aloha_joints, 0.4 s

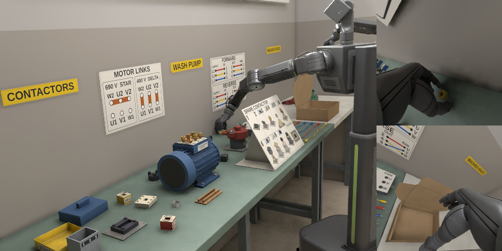R joints 170 73 -133 134 -83 81 -124, 384 -264 432, 0 0 -100, 100 0 0, 81, tips 13 -10 103, 18 89 104, 3 90 105, -11 90 102, -24 88 86. L joints 75 35 -114 51 62 -69 118, 597 422 15, 0 0 -100, -11 -99 0, 20, tips 13 -17 104, 13 -62 106, 5 -37 62, -8 -34 55, -18 -33 50. Torso joints 767. Base. Camera -1235 1654 599, 85 -47 -23, -49 -87 -7
[1.310, 0.609, -1.994, 0.885, 1.085, -1.200, 2.053, 0.25, 0.013, -0.017, 0.104, 0.013, -0.062, 0.106, 0.005, -0.037, 0.062, -0.008, -0.034, 0.055, -0.018, -0.033, 0.050, 2.967, 1.276, -2.330, 2.334, -1.447, 1.411, -2.172, 1.00, 0.013, -0.010, 0.103, 0.018, 0.089, 0.104, 0.003, 0.090, 0.105, -0.011, 0.090, 0.102, -0.024, 0.088, 0.086, 0.767, 0.000, 0.000, 0.000]

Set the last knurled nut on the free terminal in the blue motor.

[1.311, 0.609, -1.994, 0.886, 1.084, -1.200, 2.054, 0.13, 0.013, -0.023, 0.104, 0.013, -0.053, 0.105, 0.005, -0.037, 0.062, -0.008, -0.034, 0.055, -0.018, -0.033, 0.049, 2.967, 1.275, -2.330, 2.334, -1.447, 1.411, -2.172, 1.00, 0.013, -0.010, 0.103, 0.018, 0.089, 0.104, 0.003, 0.090, 0.105, -0.011, 0.090, 0.102, -0.024, 0.088, 0.086, 0.767, 0.000, 0.000, 0.000]
